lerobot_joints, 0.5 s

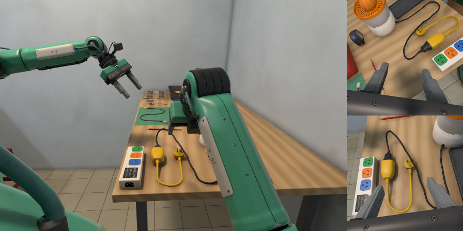R joints 44 16 -41 119 -131 89 10, 545 32 164, 35 59 -73, 84 -54 -3, 76. L joints 65 78 -56 114 -76 61 -54, 562 340 223, 39 -54 -74, -92 -19 -35, 58. Torso joints 583. Camera 161 -339 388, 64 70 -32, 74 -67 2
{"right_j1.pos": 44.3, "right_j2.pos": 16.3, "right_j3.pos": -41.4, "right_j4.pos": 118.6, "right_j5.pos": -131.2, "right_j6.pos": 89.2, "right_j7.pos": 9.6, "right_grip.pos": 69, "left_j1.pos": 65.2, "left_j2.pos": 78.3, "left_j3.pos": -56.4, "left_j4.pos": 113.8, "left_j5.pos": -75.6, "left_j6.pos": 60.8, "left_j7.pos": -54.0, "left_grip.pos": 53, "t1.pos": 583.4}

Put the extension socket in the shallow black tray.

{"right_j1.pos": 45.7, "right_j2.pos": 4.8, "right_j3.pos": -54.7, "right_j4.pos": 108.8, "right_j5.pos": -144.6, "right_j6.pos": 92.0, "right_j7.pos": 19.2, "right_grip.pos": 69, "left_j1.pos": 68.8, "left_j2.pos": 67.8, "left_j3.pos": -59.1, "left_j4.pos": 111.2, "left_j5.pos": -84.2, "left_j6.pos": 73.2, "left_j7.pos": -62.4, "left_grip.pos": 53, "t1.pos": 583.5}
